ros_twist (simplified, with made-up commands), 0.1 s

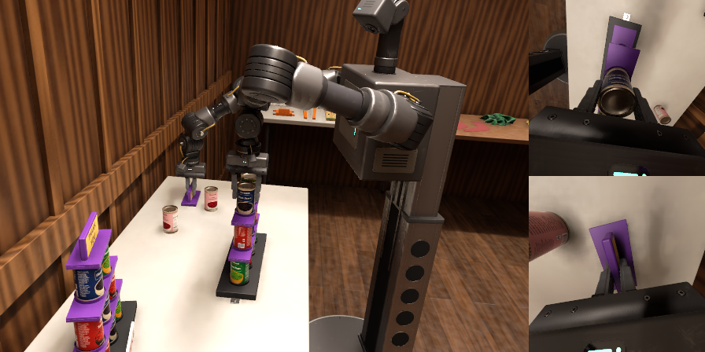R 639 -351 33, 0 0 -100, 100 -7 0, 12. L 441 147 252, 0 0 -100, 99 -16 0, 52. Base. Camera 489 1242 750, -8 -92 -37, -100 7 6

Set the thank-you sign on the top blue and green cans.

right_twist: {linear: {x: -0.006, y: 0.013, z: 0.173}, angular: {x: 0.00, y: 0.00, z: 0.00}}
right_gripper: {position: 0.000}
left_twist: {linear: {x: 0.000, y: 0.000, z: 0.000}, angular: {x: 0.00, y: 0.00, z: 0.00}}
left_gripper: {position: 0.069}
cmd_vel: {linear: {x: 0.000, y: 0.000}, angular: {z: 0.00}}
